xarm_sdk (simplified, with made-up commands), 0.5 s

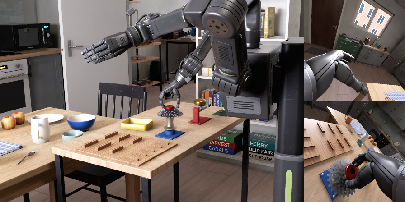R 421 -139 127, 0 0 -100, 98 22 0, 50, tips 12 8 104, 20 71 105, 5 70 105, -8 34 55, -18 33 48. L 450 406 424, 89 4 -45, 4 -100 0, 81, tips 13 10 103, 18 -89 104, 3 -89 105, -11 -90 102, -24 -88 86. Base. Camera -246 1493 567, 41 -88 -23, -91 -41 -3
right.set_servo_cartesian([421.2, -139.1, 127.1, -179.8, 0.0, 102.7])
right.set_gripper_position(524)
right.move_thumb(12.4, 8.1, 104.3)
right.move_index(19.7, 70.7, 105.2)
right.move_middle(5.1, 70.1, 104.9)
right.move_ring(-8.1, 33.9, 54.8)
right.move_little(-18.0, 33.1, 48.2)
left.set_servo_cartesian([450.1, 405.7, 424.2, -179.9, -63.5, 2.2])
left.set_gripper_position(850)
left.move_thumb(12.6, 10.3, 103.3)
left.move_index(17.8, -89.0, 104.3)
left.move_middle(3.3, -89.5, 105.3)
left.move_ring(-10.6, -90.1, 102.1)
left.move_little(-23.7, -87.9, 85.7)
base.move(0.0, 0.0, 0.0)

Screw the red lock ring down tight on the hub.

right.set_servo_cartesian([423.9, -141.9, 127.4, -180.5, 0.0, 161.3])
right.move_thumb(12.3, 8.3, 104.3)
right.move_index(19.7, 70.8, 105.3)
right.move_middle(5.1, 69.4, 105.0)
right.move_ring(-8.1, 33.9, 55.2)
right.move_little(-18.1, 33.1, 49.5)
left.set_servo_cartesian([449.8, 406.4, 424.1, -179.9, -63.5, 2.3])
base.move(-0.1, 0.0, 0.0)
